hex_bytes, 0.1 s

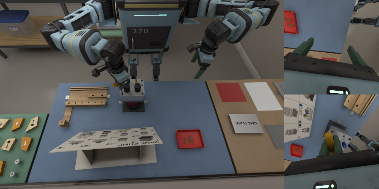R -97 561 392, 0 100 -1, -62 0 78, 15. L 283 547 495, -8 100 0, 5 0 100, 104. Base. Camera 1643, 2 85 52, 100 -2 0

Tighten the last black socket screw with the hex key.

8028007A68008007E4FFB8008008008008008000DF800800800
